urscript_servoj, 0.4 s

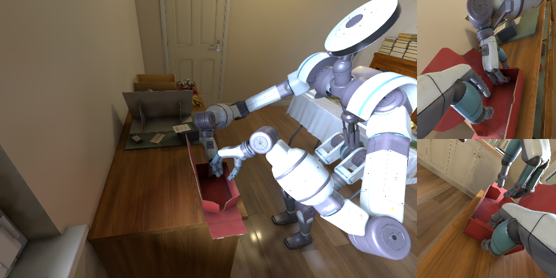R joints 78 26 -49 94 74 -79 -37, 714 16 32, 0 -2 -100, 6 100 -2, 10, tips 22 50 152, 30 79 152, 6 81 153. L joints 68 44 -35 120 52 -79 1, 693 156 127, 14 10 -98, -69 72 -3, 28, tips 21 -34 153, 30 -82 155, 6 -82 154. Torso joints 401. Base. Camera 926 737 726, -21 -80 -56, -97 23 4
servoj([1.3540, 0.4493, -0.8511, 1.6401, 1.2928, -1.3833, -0.6526]) # right
rq_move(234) # right
set_thumb([0.022, 0.050, 0.152]) # right
set_index([0.030, 0.079, 0.152]) # right
set_middle([0.006, 0.081, 0.153]) # right
servoj([1.1936, 0.7654, -0.6079, 2.0953, 0.9086, -1.3815, 0.0217]) # left
rq_move(195) # left
set_thumb([0.021, -0.034, 0.153]) # left
set_index([0.030, -0.082, 0.155]) # left
set_middle([0.006, -0.082, 0.154]) # left
set_torso([0.401])
set_base([0.000, 0.000, 0.0000])

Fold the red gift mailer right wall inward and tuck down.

servoj([1.3520, 0.4487, -0.8535, 1.6368, 1.2914, -1.3826, -0.6550]) # right
rq_move(255) # right
set_thumb([0.025, 0.073, 0.142]) # right
set_index([0.029, 0.067, 0.149]) # right
set_middle([0.006, 0.075, 0.151]) # right
servoj([0.8782, 0.6724, -0.5318, 2.3834, 0.2243, -1.3213, 0.5420]) # left
set_middle([0.006, -0.083, 0.154]) # left
set_base([0.000, 0.000, 0.0001])
